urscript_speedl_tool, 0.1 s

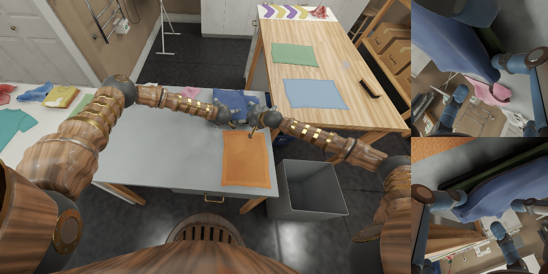R 268 789 639, -8 73 68, -33 -66 67, 60, tips 0 -40 179, 142 0 161, 0 40 179, -146 0 157. L 58 801 673, -6 73 68, 7 69 -72, 59, tips 0 38 177, 146 0 158, 0 -40 179, -144 0 159. Base. Head 5 58. Camera 1671, 0 85 53, 100 0 0

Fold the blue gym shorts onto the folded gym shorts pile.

speedl(in_tool([0.020, -0.027, -0.058, 0.00, 0.00, 0.00]), a=5) # right
rq_move(177) # right
set_thumb([0.000, 0.000, 0.000]) # right
set_index([0.000, 0.000, 0.000]) # right
set_middle([0.000, 0.000, 0.000]) # right
set_ring([0.000, 0.000, 0.000]) # right
speedl(in_tool([-0.009, 0.032, -0.062, 0.00, 0.00, 0.00]), a=5) # left
rq_move(160) # left
set_thumb([0.000, 0.000, 0.000]) # left
set_index([0.000, 0.000, 0.000]) # left
set_middle([0.000, 0.000, 0.000]) # left
set_ring([0.000, 0.000, 0.000]) # left
set_base([0.000, 0.000, 0.00])
set_head([0.00, 0.00])
